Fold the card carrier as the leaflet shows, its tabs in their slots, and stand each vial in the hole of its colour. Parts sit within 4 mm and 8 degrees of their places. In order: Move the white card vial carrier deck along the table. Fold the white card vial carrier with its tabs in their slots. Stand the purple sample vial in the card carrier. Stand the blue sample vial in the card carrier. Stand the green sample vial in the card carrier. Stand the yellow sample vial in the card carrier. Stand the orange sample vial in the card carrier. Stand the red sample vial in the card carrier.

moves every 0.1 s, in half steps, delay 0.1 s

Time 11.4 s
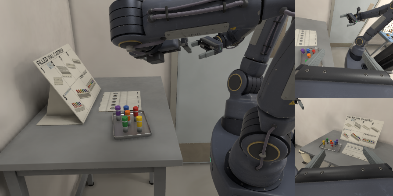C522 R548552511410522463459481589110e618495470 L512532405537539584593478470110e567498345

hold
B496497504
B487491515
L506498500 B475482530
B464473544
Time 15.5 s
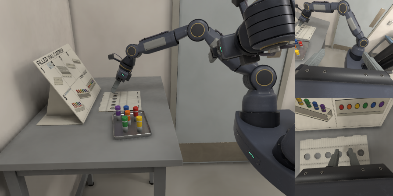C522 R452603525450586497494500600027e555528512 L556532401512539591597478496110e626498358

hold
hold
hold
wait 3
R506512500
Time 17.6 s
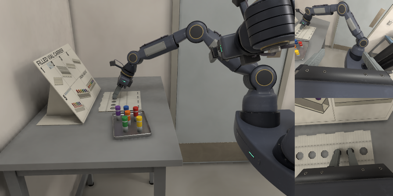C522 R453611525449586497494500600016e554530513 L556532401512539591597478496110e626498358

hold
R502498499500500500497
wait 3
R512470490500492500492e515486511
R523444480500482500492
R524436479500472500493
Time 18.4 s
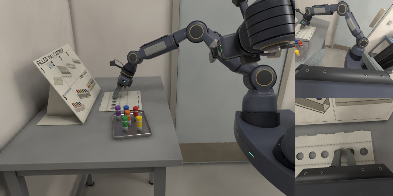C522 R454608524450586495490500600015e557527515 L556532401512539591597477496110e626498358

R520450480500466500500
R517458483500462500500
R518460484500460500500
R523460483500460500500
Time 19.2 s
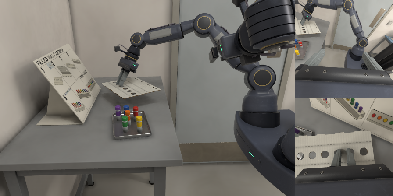C522 R465590515460586468437500578015e564523523 L556532401512539591597478496110e626498358

R540486473500460500500
R542492475500460500500
R544494475500460500500
R546498477499460498500
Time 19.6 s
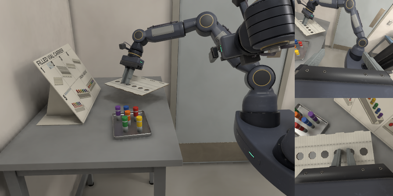C522 R472588510469586460419499559015e567522525 L556532401512539591597478496110e626498358

R546498477499462498500
R544500475500462500500
R546498474500460500500
R546498477500460500500
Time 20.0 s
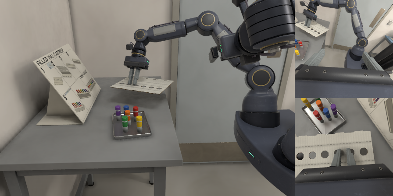C522 R481588505482586452406499534015e568522526 L556532401512539591597478496110e626498358

R544498478500460500500
R546498479502460499500
R546498479502462499500
R546498477500460500500
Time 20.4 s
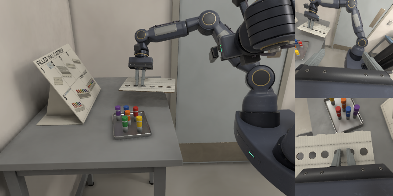C522 R490588501497586450400500506015e569521527 L556532401512539591597478496110e626498358

R546498477500460500500
R547500478499460498500e498502504
R546498479499462498500e500502503
R545500482500462500500e499500498
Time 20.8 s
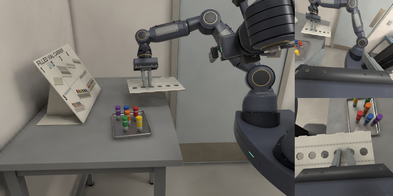C522 R499588496511586451403500477015e569521527 L556532401512539591597478496110e626498358

R546498479500460500500e499498496
R544496481500460500500
R545498482500460500500
R547498484500460500500
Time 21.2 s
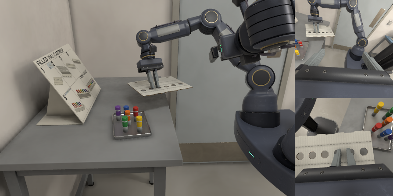C522 R509588491526586457415499447015e570520526 L556532401512539591597478496110e626498358

R548498485502460499500
R548498488502460499500
R546498489500460500500
R548498491500462500500
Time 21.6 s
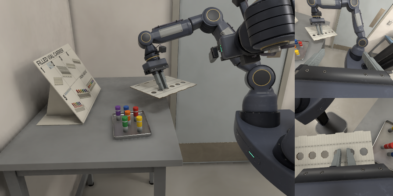C522 R518588489537586465431500428015e571518525 L556532401512539591597478496110e626498358

R547498494500460500500
R547500494500460500500
R546500495500460500500
R547504497500460500500
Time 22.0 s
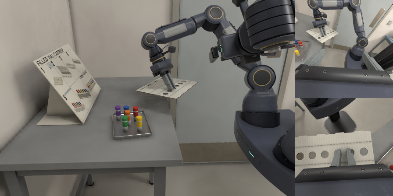C522 R527589487545586477455500411015e573516524 L556532401512539591597478496110e626498358

R543512500500460500500
R532524507500460500500
R518532511500462500500e484514503
R503538516500462500500e474522504
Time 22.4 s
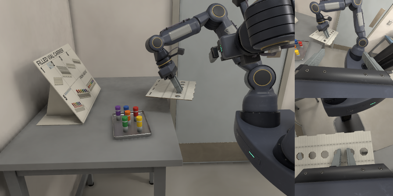C522 R535592488550586491482500402015e573516523 L556532401512539591597478496110e626498358

R493540519500460500500
R489538518500460500500
R486538517501462502500
R481544521501466502500
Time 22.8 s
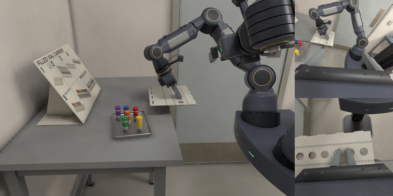C522 R533601492551586505511499401015e567521523 L556532401512539591597478496110e626498358

R480546523501472502500
R486532515500482500500
R497510505
R503500500
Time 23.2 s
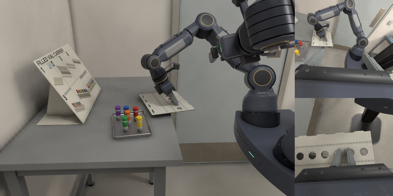C522 R529608495549586514528500404015e563524522 L556532401512539591597478496110e626498358

hold
R502500499
R502508499
R502516499
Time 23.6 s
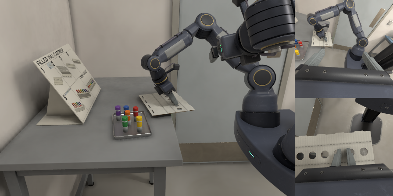C522 R530609495549586514527500404015e562525522 L556532401512539591597478496110e626498358

R501514502
R501508502500500500514
R501504502500500500512
hold
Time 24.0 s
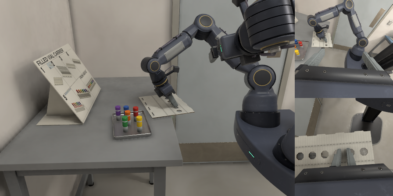C522 R530611495549586514527500404015e561526522 L556532401512539591597478496110e626498358

hold
hold
R503498500
hold
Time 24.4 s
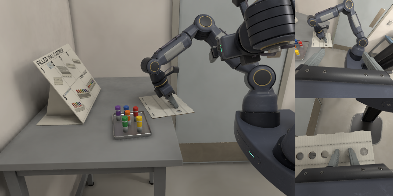C522 R530611495549586514527500404027e561526522 L556532401512539591597478496110e626498358

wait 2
R503474500 L487518525496498501460
R503454500498502501493 L472538547493496504460
R510462497495514504500 L467546560490494503460
R520482496490528506500 L466546558488492505460
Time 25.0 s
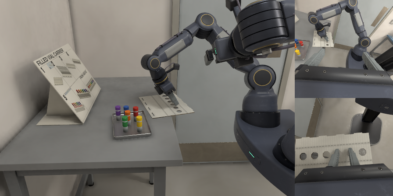C522 R530606495548587512526499403027e565522523 L552537407510543590598479499101e622498359

R526492496488534508500e541482533 L464544560488494505460
R526494496485534507500e544484530 L466544558491494505460
R525496495485534507500e545480525 L466546558491492505460
R523494493485536507500e547478521 L466546556490492503470
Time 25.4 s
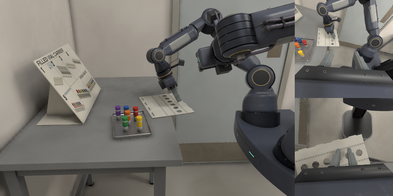C522 R535604494544589493502491400020e574518529 L544547420505549587598481504043e615497360

R523494493487536509500e550478518 L466544556488494505500
R525496495487536509500 L463546558490494506500
R525496495487534506500 L466544558491492505500
R523496496487534506500 L466544558490492503500
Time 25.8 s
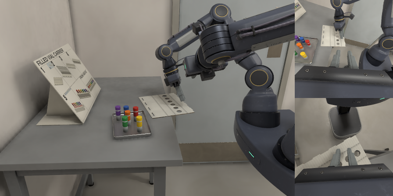C522 R539604493535590474478481404020e585513532 L536557432500556583598485510020e607497364

R523498496485534507500 L463544558488492505500
R523498496487534509500 L464544557490494506500
R523498496487536509500 L466544556491494505500
R521500497485536507500 L464544557491494505500
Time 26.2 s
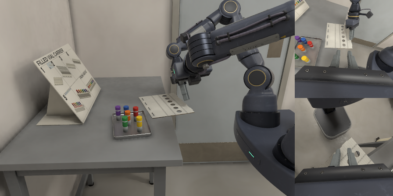C522 R544603492521588458457470415020e597508531 L529566445495562578598489515020e596498371

R521500497485534507500 L464544557491494505500
R520500499488534508500 L463544555490492503500
R520500499488534508500 L466544556490492503500
R521502497487534509500 L466544556490494506500
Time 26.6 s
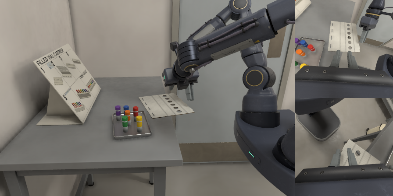C522 R548604492504584447439460432020e607504528 L521576457490567573598492520020e586501380

R521502497485534507500 L466548553490494506500
R520502499485534507500 L468552549491494505500
R520502499485534507500 L473560542491492505500
R520504499488534508500 L478566532491492505500
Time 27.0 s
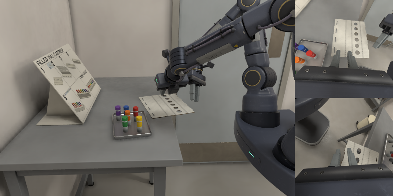C522 R552605492485578439427450453020e614501524 L514587468485572568597497524020e578505392

R520504499488534508500 L487572522
R518504500488532508500 L492572512497498503500
R511502501491520505500 L497546503
L500516500500500500500
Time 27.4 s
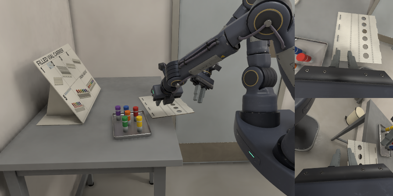C522 R555606492466571438421443477020e617499519 L511602473482574564596500527020e570510397

R502498499500502500500
hold
L503498497
hold
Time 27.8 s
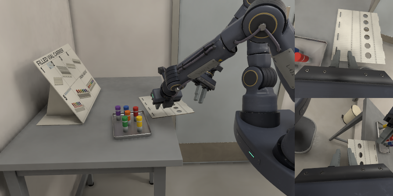C522 R555606492466571438421443478020e618499519 L511602472482574564596500527020e570511396

hold
L503496497
hold
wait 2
R502522496 L503516497
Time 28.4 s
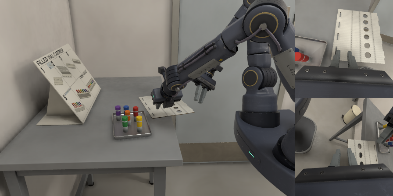C522 R555606492466571438421443478020e618499519 L511602472482574564596500527020e571510396

R500546494 L502534496
R498558494500498500500 L500538497
R493552495 L502530499
R489542496 L504520499
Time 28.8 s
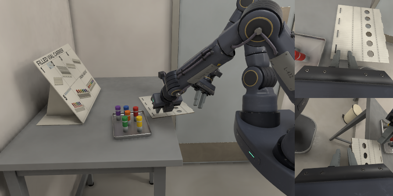C522 R554615491466571438421443477020e610505531 L511608472482574564596500527020e567513396

R485532495e474534546 L503516497
R481514493 L500508497
R481496493 L502508499
R488476495502500499500
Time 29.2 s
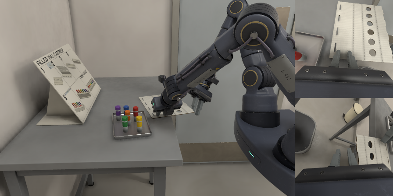C522 R551620490466571438421443477020e606509537 L511610472482574565596500527020e565514395

R495462497502500496500
R497450497504502489500
R495440497504500480500
R488432495506500474500
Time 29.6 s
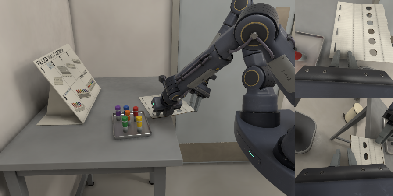C522 R549612490470574440418448477019e610502527 L511610472482574565596500527020e565515395

R482430492508500469500
R475430490510500465500
R467432489511500464500
R456434485511500464500
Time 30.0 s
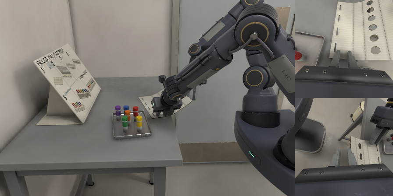C522 R545598489488582444409469473019e612500522 L511610472481574565596500527020e565515395

R448438482511502464515
R445450482510502468500
R442456481508500472537
R442468481506500482500
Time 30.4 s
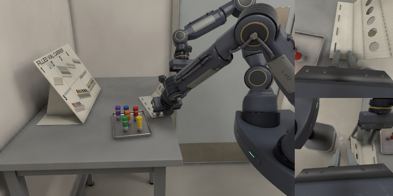C522 R533585485511587451404497472029e598505526 L511610472481574565596500527020e565515395

R443482480502500493540
R445498482499500498533
R449510483498500501535
R456518485
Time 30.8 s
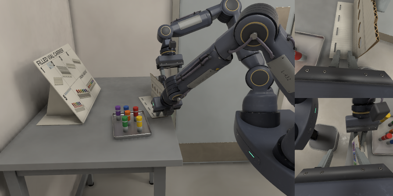C522 R522583482514586452404500472079e586510527 L511610472481574565596500527020e565515395

R460522487e457528505 L503510497
R459528485e453530506
R459534485
R463538487
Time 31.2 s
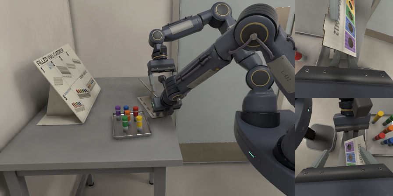C522 R513589479514587452404500472092e577515528 L511610472481573565596500527020e565515395

R470540489
R478538493
R485538495
R495532497
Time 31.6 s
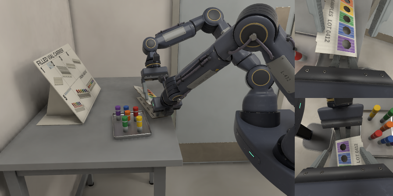C522 R508597478514586452404500472092e570520527 L511611472481573566596501527020e564515394

R502528499500502500496
R506526500
R508524501502500499492
R514520504
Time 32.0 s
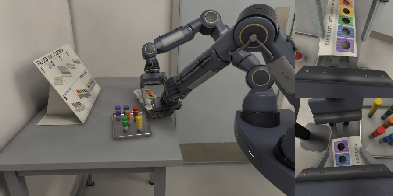C522 R507602478512586451404498473086e569522528 L511611472481573566596501527020e564515393

R515514503
hold
hold
R508502501502500496469
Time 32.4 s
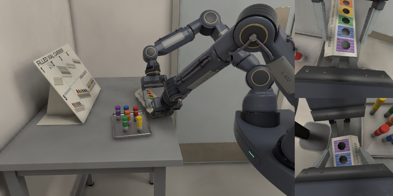C522 R508604478512587451404498473085e569522528 L511610472481573566596501527020e564515393

hold
hold
hold
L503510497
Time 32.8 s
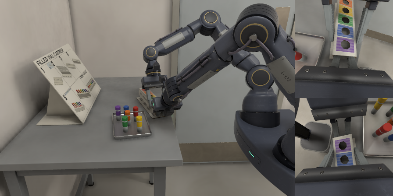C522 R509604478513587452404500473058e569522528 L511610472481573566596501527019e564515394

hold
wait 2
L505500496
L503492492
R503506500 L507486481
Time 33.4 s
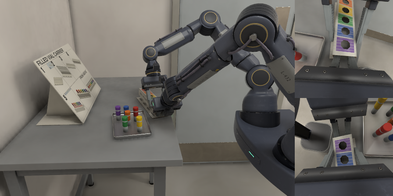C522 R509604478514587452404500473058e569522528 L511610472481573565596500527019e565514394

R503516500 L511480467
R503520500 L515474459
R502520499500500500500 L513472460
R497520497 L509480474
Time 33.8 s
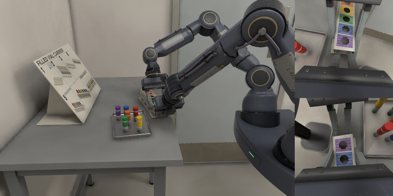C522 R509606478514587452404500472059e568523528 L513606465482574565596500527020e570510390

R493518495500500503506
R490516495
R492514497
R492516497
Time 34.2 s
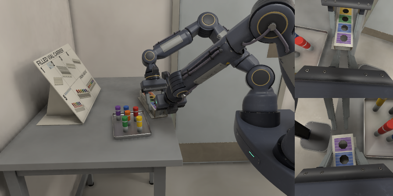C522 R508608478515586452404501472059e566524528 L514604463482574564596500527020e571509389

R495518497
R496518498
R499516498501500502506
R499510498501500502500
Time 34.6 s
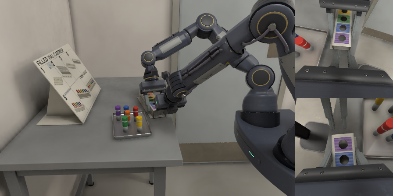C522 R507610478515586452404501472060e565525528 L513605463482574564596500527020e571509389

R500502500500500503515
R502498499
R503492497
R503494497501500502500
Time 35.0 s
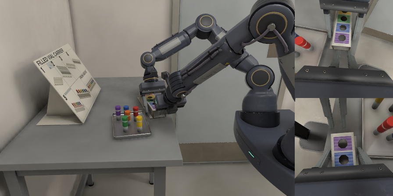C522 R507610478514586451404500472075e566525528 L513605463482574564596500527020e571509389

R502496499
hold
hold
R502456499 L502454499
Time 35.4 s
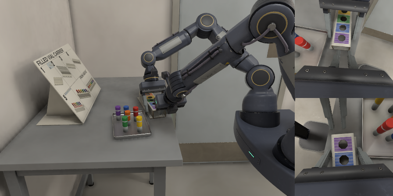C522 R507610478514587452404500472075e566525528 L513604463482574564596500527020e571509389

R502416499500502500500e525474495 L503408495
R500406497500512500500e530470495 L512388477
R497428497500522500497 L521406453
R485448492500530500500 L530436427
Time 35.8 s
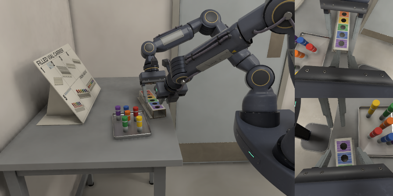C522 R506595478511587451402500478075e572518527 L515587460482574564596500527020e584501386

R475464487500534500500 L540466408
R466478482500536500500 L542482398
R461488478500536500497 L544484394
R458496478500536500500 L545484393
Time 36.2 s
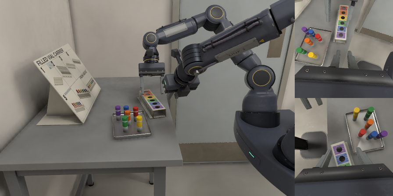C522 R500589475499587450400500502069e573516524 L522580441481574565596500527020e597498373

R456502480501538502497 L545486393
R457502481501538502500 L545486393
R459502480500536500497 L545486396
R457502481500536500500 L545486396
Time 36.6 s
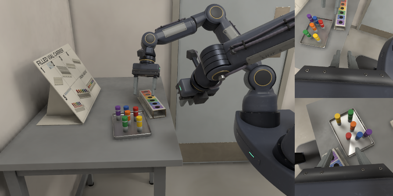C522 R490589470485587453405501532063e571515519 L532576416481574565596500527020e612497363

R457502481501536502497 L544486394
R459500483500536503500 L542486395
R459500483500536503497 L543486397
R459502483500538500500 L544484394
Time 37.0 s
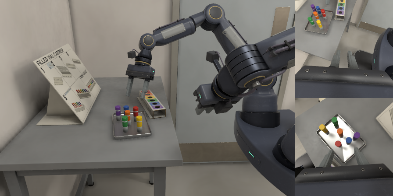C522 R482589467474587458415500553057e568515513 L540574397481574565596500527020e624498358

R459502483500536500497 L543484397
R459502483501536502500 L542486395
R459502483501538502497 L544486394
R460502484500538500500e481506459 L544484394
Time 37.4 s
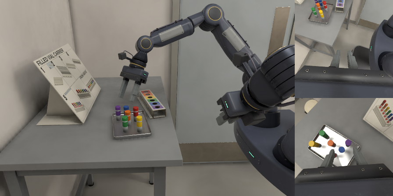C522 R473590463464587467432500574051e565515504 L549571375481574565596500527020e630498358

R463502487500534500497 L542486401
R475500492500522500500 L528490437
R493498498501508502497 L510496478
R503498503
